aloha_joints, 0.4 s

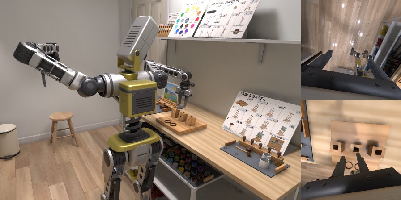R joints 99 17 91 140 92 86 -85, 96 -467 160, 12 -4 -99, -95 -30 -10, 34. L joints -21 126 35 106 124 -89 33, 381 315 329, 0 0 -100, 0 -100 0, 110. Torso joints 473. Base. Camera -947 517 612, 79 -54 -29, -55 -83 3
[-0.364, 2.195, 0.606, 1.849, 2.168, -1.554, 0.575, 1.00, 1.732, 0.298, 1.585, 2.443, 1.599, 1.509, -1.478, 0.31, 0.473, 0.000, 0.000, 0.000]

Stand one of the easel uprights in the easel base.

[-0.369, 2.197, 0.607, 1.845, 2.169, -1.552, 0.573, 1.00, 1.731, 0.294, 1.586, 2.442, 1.599, 1.507, -1.472, 0.31, 0.473, 0.041, 0.000, -0.002]
